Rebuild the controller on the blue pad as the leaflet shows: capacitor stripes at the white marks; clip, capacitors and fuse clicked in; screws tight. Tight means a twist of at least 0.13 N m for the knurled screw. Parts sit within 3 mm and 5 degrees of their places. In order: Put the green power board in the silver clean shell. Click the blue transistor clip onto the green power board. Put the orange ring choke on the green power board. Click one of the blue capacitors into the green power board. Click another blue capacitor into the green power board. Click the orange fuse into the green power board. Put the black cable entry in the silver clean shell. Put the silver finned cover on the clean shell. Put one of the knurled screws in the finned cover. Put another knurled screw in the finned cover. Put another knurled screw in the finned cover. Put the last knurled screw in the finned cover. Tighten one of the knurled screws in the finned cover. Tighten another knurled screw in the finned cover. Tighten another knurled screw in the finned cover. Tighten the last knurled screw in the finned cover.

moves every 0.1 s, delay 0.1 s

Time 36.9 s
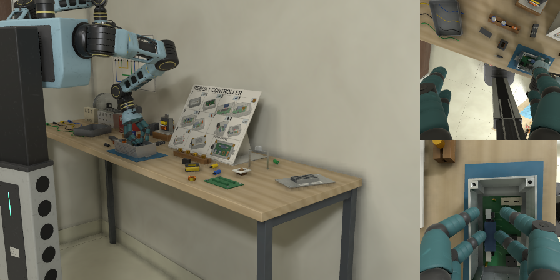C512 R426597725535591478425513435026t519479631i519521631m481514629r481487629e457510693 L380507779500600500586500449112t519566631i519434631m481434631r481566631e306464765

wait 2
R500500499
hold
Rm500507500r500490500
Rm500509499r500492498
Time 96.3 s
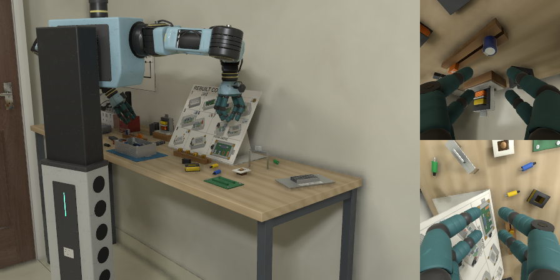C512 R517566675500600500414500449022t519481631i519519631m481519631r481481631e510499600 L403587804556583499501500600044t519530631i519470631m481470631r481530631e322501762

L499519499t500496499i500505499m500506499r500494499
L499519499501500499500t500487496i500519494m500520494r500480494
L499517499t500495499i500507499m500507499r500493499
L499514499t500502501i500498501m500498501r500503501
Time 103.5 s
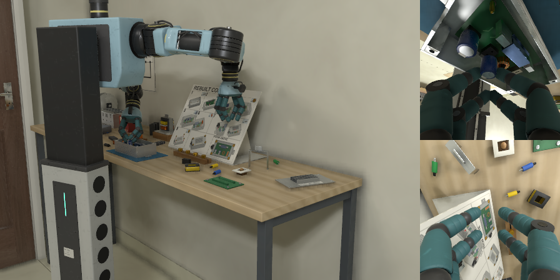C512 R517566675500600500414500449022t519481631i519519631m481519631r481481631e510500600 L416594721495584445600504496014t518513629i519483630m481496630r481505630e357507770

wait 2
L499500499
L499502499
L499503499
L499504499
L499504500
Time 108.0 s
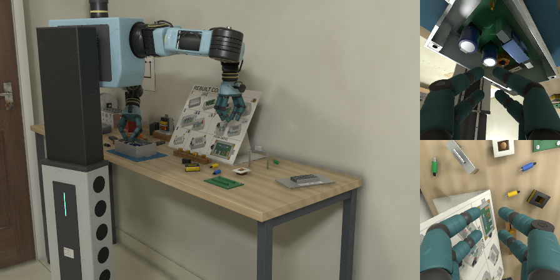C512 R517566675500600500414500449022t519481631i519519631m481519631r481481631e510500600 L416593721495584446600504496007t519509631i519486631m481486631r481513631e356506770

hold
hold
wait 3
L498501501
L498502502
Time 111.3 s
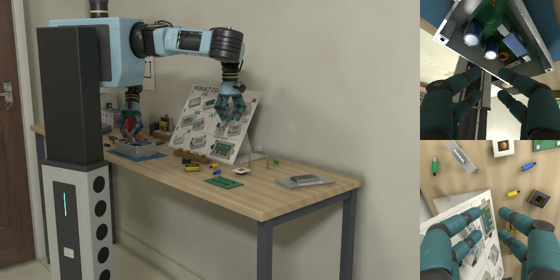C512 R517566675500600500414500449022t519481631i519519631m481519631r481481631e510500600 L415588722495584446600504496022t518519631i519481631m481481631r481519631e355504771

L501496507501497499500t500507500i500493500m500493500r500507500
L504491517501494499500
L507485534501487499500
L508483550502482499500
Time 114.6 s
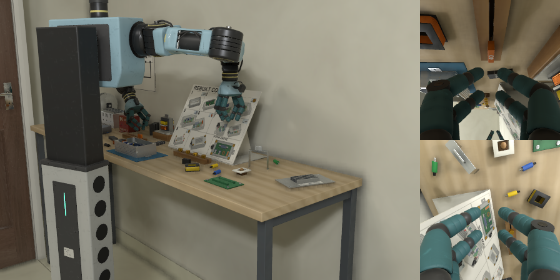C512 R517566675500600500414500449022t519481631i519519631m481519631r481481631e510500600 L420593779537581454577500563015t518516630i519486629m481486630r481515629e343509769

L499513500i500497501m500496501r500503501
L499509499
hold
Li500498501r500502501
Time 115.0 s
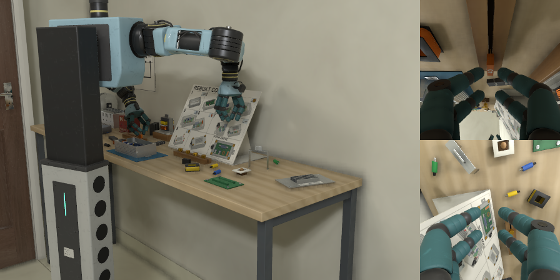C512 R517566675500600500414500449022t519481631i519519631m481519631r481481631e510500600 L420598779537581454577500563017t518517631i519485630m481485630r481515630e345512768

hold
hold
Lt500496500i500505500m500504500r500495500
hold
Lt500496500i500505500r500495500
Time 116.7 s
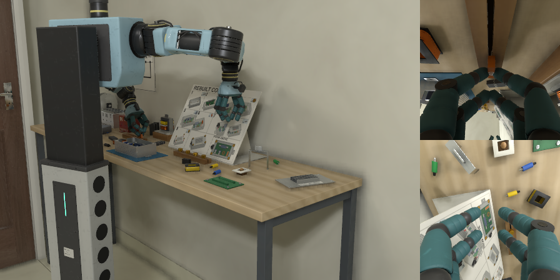C512 R517566675500600500414500449022t519481631i519519631m481519631r481481631e510500600 L420599779537581455577500564003t518511630i519492630m481494630r481504631e345512768

L499497500
L499493500t501473483
L499489499
L499483499i500540467
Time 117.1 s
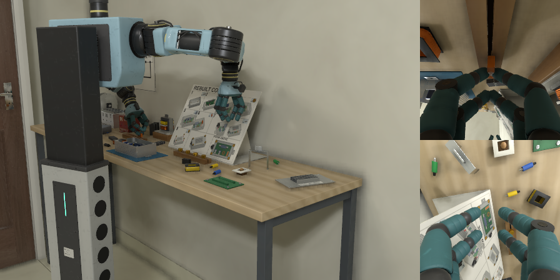C512 R517566675500600500414500449022t519481631i519519631m481519631r481481631e510500600 L420597779537581455577500564002t519510629i519492630m481495630r481504630e345512768

L499477499
L499475499
L499477499
L499483499
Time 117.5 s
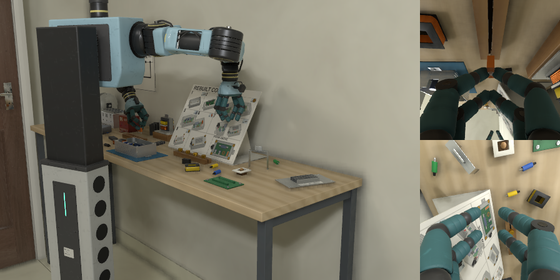C512 R517566675500600500414500449022t519481631i519519631m481519631r481481631e510500600 L420590779537581455577500564002t519510629i519492630m481495630r481504630e343509769

hold
hold
L500498499
hold
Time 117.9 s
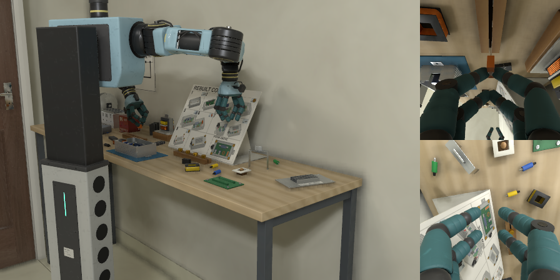C512 R517566675500600500414500449022t519481631i519519631m481519631r481481631e510500600 L420587779538581455577500564002t519510629i519492630m481495630r481504630e341507769

hold
L500497491502506500500
L500494481505512501500e502491502
L502490464508523503500e506484503
L504487448511532504500e514479505
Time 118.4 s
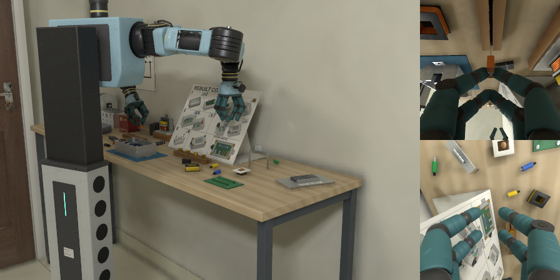C512 R517566675500600500414500449022t519481631i519519631m481519631r481481631e510500600 L420587778536581454579499561002t519510629i519492630m481495630r481504630e341506769

L505487434511541505500
L505489427510547505500t499473484i501540466
L505493423507551506500
L505497421503552506500
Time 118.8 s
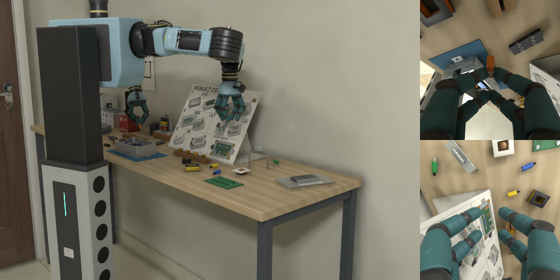C512 R517566675500600500414500449022t519481631i519519631m481519631r481481631e510500600 L421583761515588455596497528002t519510629i519492630m481495630r481504630e347499771

L505502421498552507500
L505506422494551507500
L505511425491548507500
L504515431489544507500
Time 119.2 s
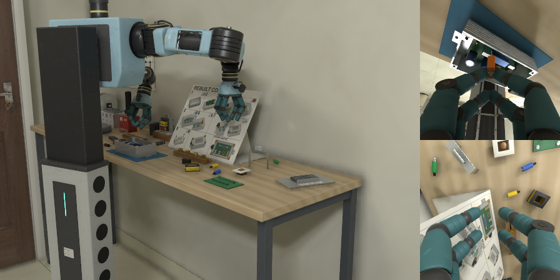C512 R517566675500600500414500449022t519481631i519519631m481519631r481481631e510500600 L422583732479589459592505462002t518510629i519492630m481495630r481504630e368500770

L503515445490534506500
L502512460492524504500
L500507477495514502500
hold
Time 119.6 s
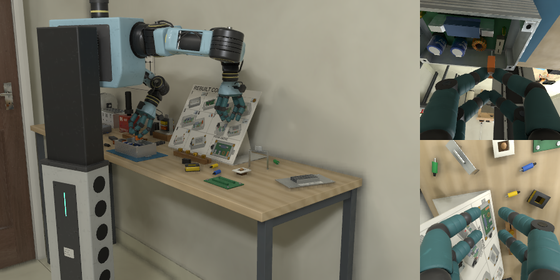C512 R517566675500600500414500449022t519481631i519519631m481519631r481481631e510500600 L423588712455582464567505426002t518510629i519492630m481495630r481504630e387508762

hold
hold
hold
hold
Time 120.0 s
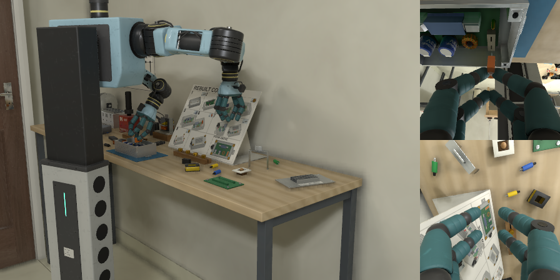C512 R517566675500600500414500449022t519481631i519519631m481519631r481481631e510500600 L423589710452581465563504422002t518510629i519492630m481495630r481504630e389509761

L499501500500498500500
L499503501
L499507502501497500500
L499510502t501474484i501540465
L499511501501498500500
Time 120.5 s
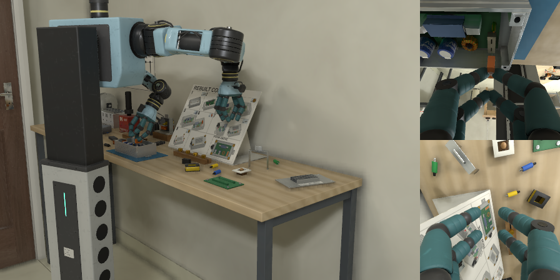C512 R517566675500600500414500449022t519481631i519519631m481519631r481481631e510500600 L423590710453581464565504424002t518510629i519492630m481495630r481504630e389510761

L499509500
hold
hold
L499501500
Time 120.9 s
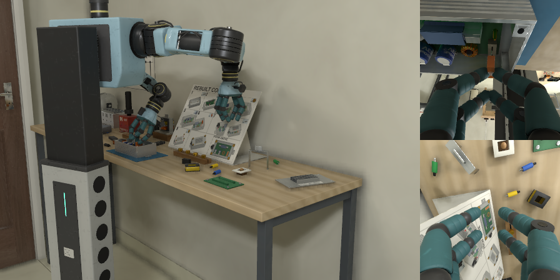C512 R517566675500600500414500449022t519481631i519519631m481519631r481481631e510500600 L424593710453581464566505425002t519510629i519492630m481495630r481504630e389512760

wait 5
L498500500
hold
hold
Li501541464
hold
hold
hold
hold
L499500499500501500500
L499501498
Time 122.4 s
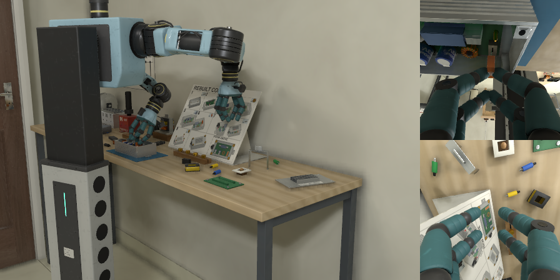C512 R517566675500600500414500449022t519481631i519519631m481519631r481481631e510500600 L423593710453581464566505425002t519510629i519492630m481495630r481504630e389512760

L499502498t499474485i501541464
L499503499i501541464e504499498
L498503500i501541464
L498502500i501541464
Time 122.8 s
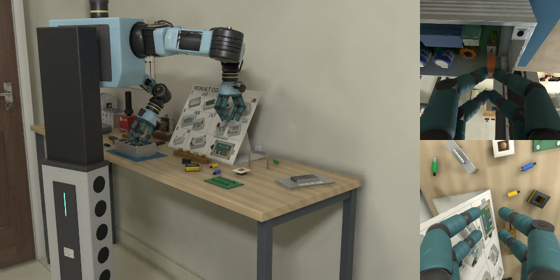C512 R517566675500600500414500449022t519481631i519519631m481519631r481481631e510500600 L424594710453581465565505424002t518510629i519492630m481495630r481504630e390512760

Lt501474485i501541464
Li501541464
L499500499
hold
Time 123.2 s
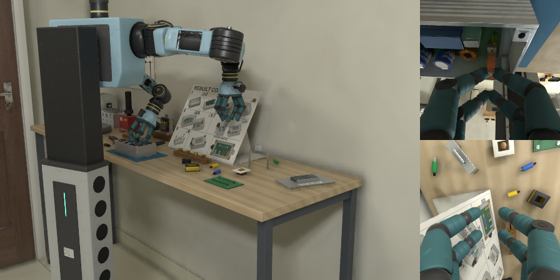C512 R517566675500600500414500449022t519481631i519519631m481519631r481481631e510500600 L423595710453581465565505424002t518510629i519492630m481495630r481504630e390512759

Lt500474485i501541464
Li501541464
Li501541464
L498501500i501541463
L498502500i501541463
L499503500i501541463
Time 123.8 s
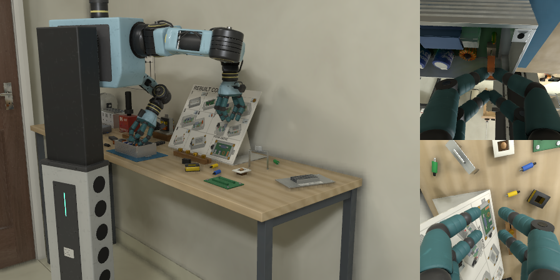C512 R517566675500600500414500449022t519481631i519519631m481519631r481481631e510500600 L423595710453581465565505424002t518510629i519492630m481495630r481504630e390512759

L499504500i501541463
L499504499i501541463
L499505499i501541463
L499505500i501541463
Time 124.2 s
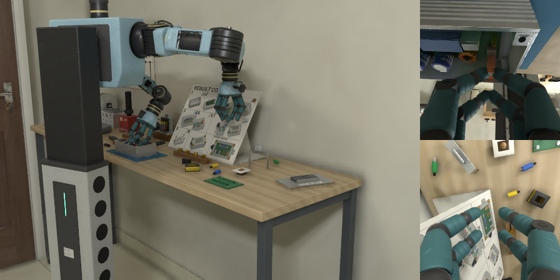C512 R517566675500600500414500449022t519481631i519519631m481519631r481481631e510500600 L423596710453581465565505424002t518510629i519492630m481495630r481504630e390512759

L499506500i501541463
L499506500i501541463
L498507500i501541463
L498508500i501541463
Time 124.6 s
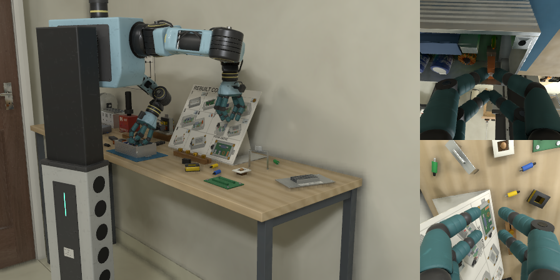C512 R517566675500600500414500449022t519481631i519519631m481519631r481481631e510500600 L423597710453581465565505424002t518510629i519492630m481495630r481504630e391513759

L498508500i501541463
L499509500t501473483i500539467
hold
hold
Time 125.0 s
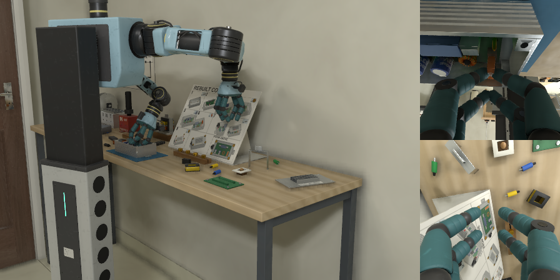C512 R517566675500600500414500449022t519481631i519519631m481519631r481481631e510500600 L423597710454581464565504424002t518510629i519492630m481495630r481504630e390513759

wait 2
L499505499t500486493i500524486m500522486r500477485
L499504499t500501500i500501500m500499500r500499500
L499502499t500502500i500498500m500498500r500502500
L499500499t501503500i500498500m500498500r500503500
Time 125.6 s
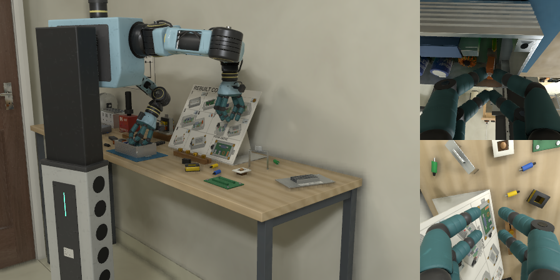C512 R517566675500600500414500449022t519481631i519519631m481519631r481481631e510500600 L423597710454581464565504424003t517509628i519490631m481494630r481504631e390513759

L499499499
L499497499
L500493499t500503501
L500490499
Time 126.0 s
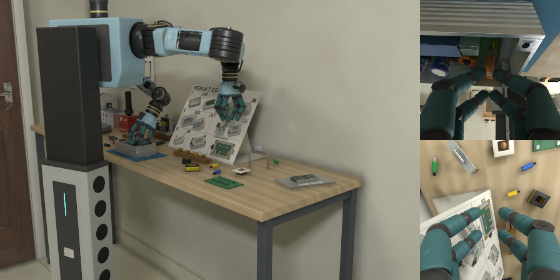C512 R517566675500600500414500449022t519481631i519519631m481519631r481481631e510500600 L423597710453581464565504424007t518511628i519488631m481492630r481507631e390513759

L499487499
L498487499t500498500m500498500r500501500
L498491500t500499501i500499500m500495500r500506500
Lt501501501i500498500r500507500
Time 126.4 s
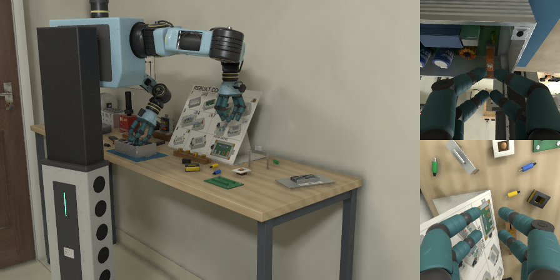C512 R517566675500600500414500449022t519481631i519519631m481519631r481481631e510500600 L423593710453581465565505424009t518512629i519488631m481491630r481508631e390511760

Lt501502501m500496500
Lt501502501
Lm500498501
Lt500501501
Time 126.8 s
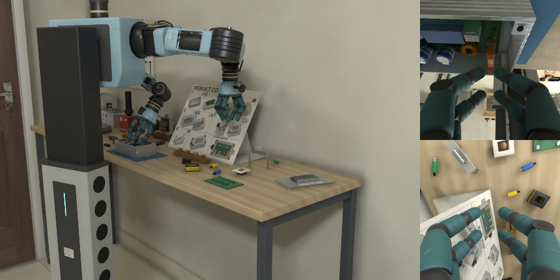C512 R517566675500600500414500449022t519481631i519519631m481519631r481481631e510500600 L423592710453581465565505424012t519514630i519486631m481486630r481514631e390511760

Lt500493500i500508499m500504501r500495500
hold
hold
Li500503500
hold
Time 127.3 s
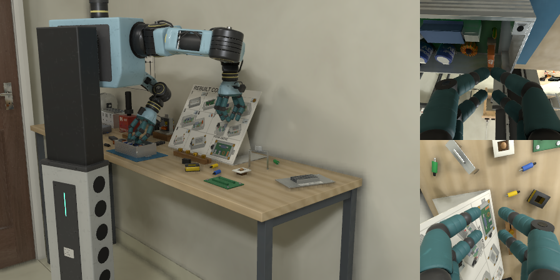C512 R517566675500600500414500449022t519481631i519519631m481519631r481481631e510500600 L423592710453581465565505424000t519508631i519492630m481489631r481511631e390511760

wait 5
L499502500
L500504500
L500506500
L500507500
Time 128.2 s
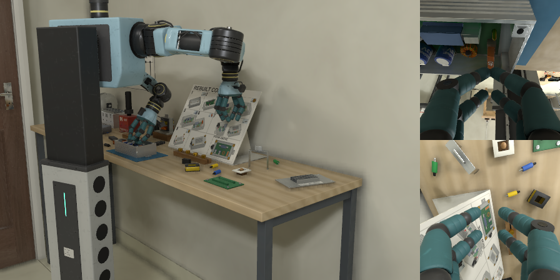C512 R517566675500600500414500449022t519481631i519519631m481519631r481481631e510500600 L424593710453581465565505424000t519507631i519493630m481490631r481509631e390511760

L499506500
L498506499
L498505499
L498506499t500499500
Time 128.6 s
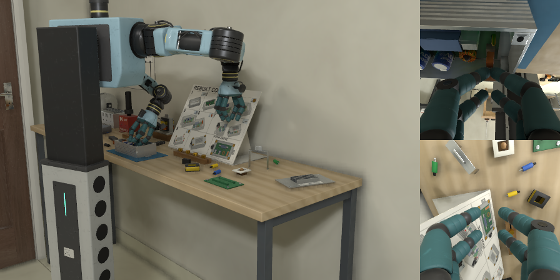C512 R517566675500600500414500449022t519481631i519519631m481519631r481481631e510500600 L424595710453581464565505424000t519507631i519493630m481490631r481509631e390512759

L498506500t500498500i500503499
L498506500
Li500504499
Li500505499
Li500506499
hold
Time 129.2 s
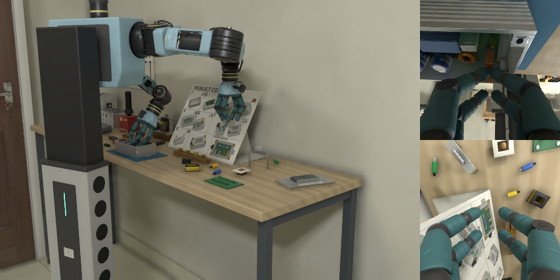C512 R517566675500600500414500449022t519481631i519519631m481519631r481481631e510500600 L424596710453581465565505424000t518507631i519493630m481490631r481509631e390513759

hold
L498502500t501500500i500501500
L498497500t500500499i500500499
L498490500t500501500i500499500m500499500r500501500
L498483500t500503500i500497500m500496500r500504500
L499481500t500510500i500490500m500490500r500510500
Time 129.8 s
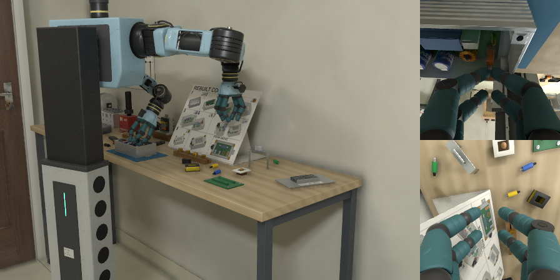C512 R517566675500600500414500449022t519481631i519519631m481519631r481481631e510500600 L424594710453581465565505424000t518508631i519492630m481490631r481510631e390512759

L499484499t500510500i500490500r500508500
L499490499t500508500i500492500r500506500
Li500495501m500498500
hold
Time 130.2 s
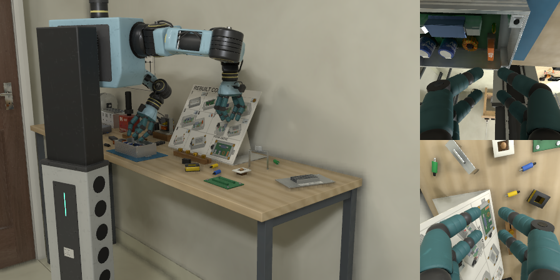C512 R517566675500600500414500449022t519481631i519519631m481519631r481481631e510500600 L424589710453581465565505424019t518518631i519483630m481481631r481518631e389509761

hold
R495501500501506501500t500494500i500507500m500506499r500494499
R491503501501513502500t500484500i500516500m500516499r500484499
R484507502502526505500m500515500r500485500
R479510503502537508500t500490500
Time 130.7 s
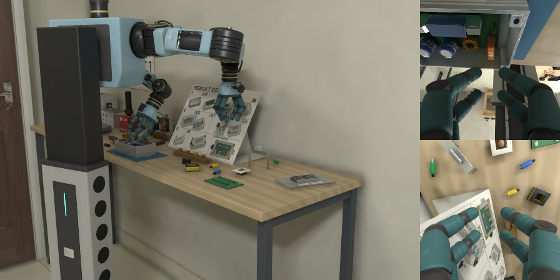C512 R516566675499600501412500452028t519478631i519522631m481522631r481478631e510500599 L424589710453581465565505424021t518519631i519481631m481481631r481519631e389509761

R474513503502546510500i500505500
R471514503501551511500
R469514504500553513500e497502496
R468514504499554514500e496505496
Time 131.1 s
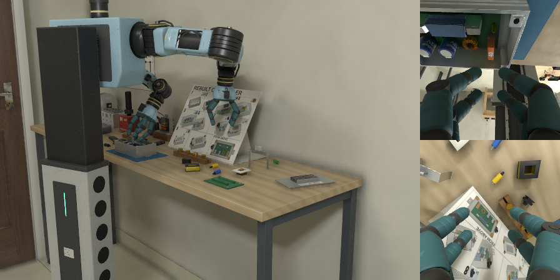C512 R509570677491599506400491500053t519465631i519534631m481535631r481465631e510500599 L424589710453581465565505424021t518519631i519481631m481481631r481519631e389509761

R468514504498554515500
R468514504496554516500
R468514504495553517500
R468514504493553518500
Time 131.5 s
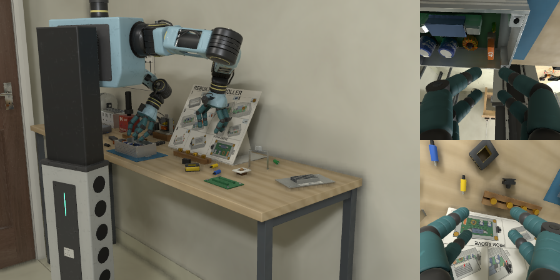C512 R498575679480597513422476558054t519465631i519535631m481535631r481465631e509501598 L424589710453581465565505424021t518519631i519481631m481481631r481519631e389509760

R469515504492552519500e504495504
R469515504490552520500e507493508
R469516504489551521500e508494510
R469516505488550522500e510496513
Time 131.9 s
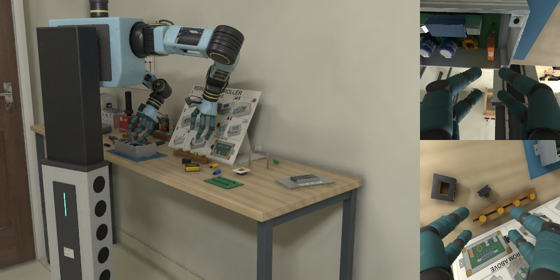C512 R489580680471594519468472590054t519465631i519535631m481535631r481465631e510500599 L424589710453581465565505424021t518519631i519481631m481481631r481519631e389509760

R469517504487548522500
R471518504487544521500
R476518502488535518500
R483519502491525513500
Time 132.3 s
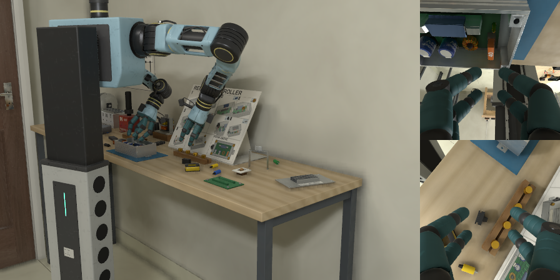C512 R478586682460588527534487593054t519465631i519535631m481535631r481465631e513499603 L424589710453581465565505424021t518519631i519481631m481481631r481519631e389509760

R490516501495515508500
R495512500
R497507499
hold
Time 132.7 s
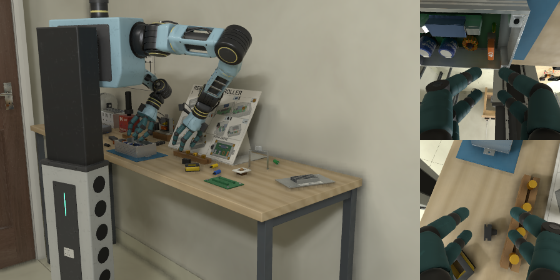C512 R474592683456585529555500583054t519465631i519535631m481535631r481465631e516500608 L424589710453581465565505424021t518519631i519481631m481481631r481519631e389509761

hold
hold
R499502500t500505500i500495500m500495500r500505500
R499506501
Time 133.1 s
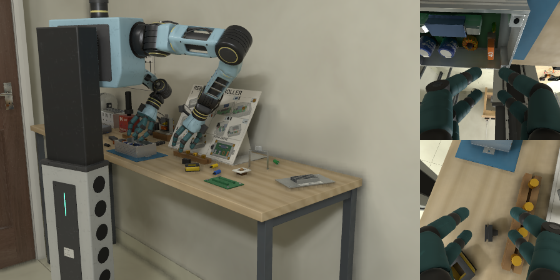C512 R473593683456585530556500583054t519465631i519535631m481535631r481465631e516500608 L424589710453581465565505424021t518519631i519481631m481481631r481519631e389509761

R500511501500501500500t500505500i500495500m500495500r500505500
R500516501t500505500i500495500m500495500r500505500
R500519500500501499500t500508498i500487497m500487497r500513497
R499519500t500502500i500497500m500497500r500503500
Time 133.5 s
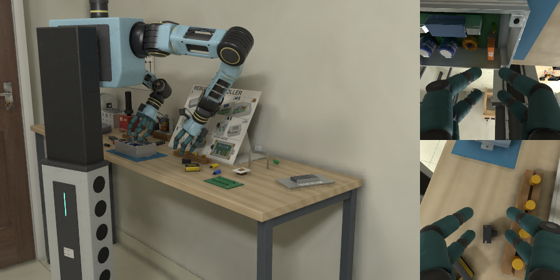C512 R474597683456584530556500583041t519471631i519529631m481529631r481471631e518501611 L424589710453581465565505424021t518519631i519481631m481481631r481519631e389509761

R499517500t500509498i500485496m500485496r500515496
R499514500t500498501i500504501m500504501r500496501
R499510499
R499507500
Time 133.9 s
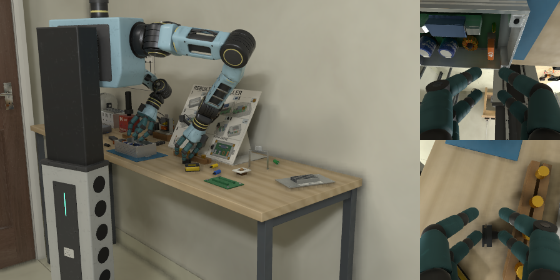C512 R474602683456585530557500582026t519478630i519519629m481519629r481481629e520503616 L424589710453581465565505424021t518519631i519481631m481481631r481519631e389509761

Rr500496501
hold
hold
Rm500500501r500509500
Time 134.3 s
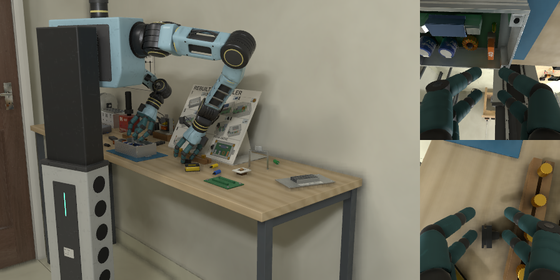C512 R474604683457585530557500582038t519473631i519527631m481525631r481473631e520504617 L424589710453581465565505424021t518519631i519481631m481481631r481519631e389509761

Rr500515497
Rm500492500r500518495
Rm500484496r500517494
Rm500483494r500517492
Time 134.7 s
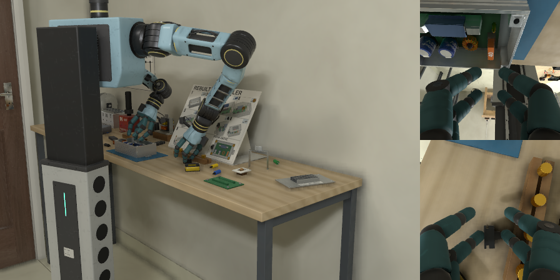C512 R474604683457585530557500582038t519473631i519527631m481524631r481484629e520504617 L424589710453581465565505424021t518519631i519481631m481481631r481519631e389509760

hold
hold
Rm500484495r500516493
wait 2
Rm500497498r500492498
Rm500500499r500493498
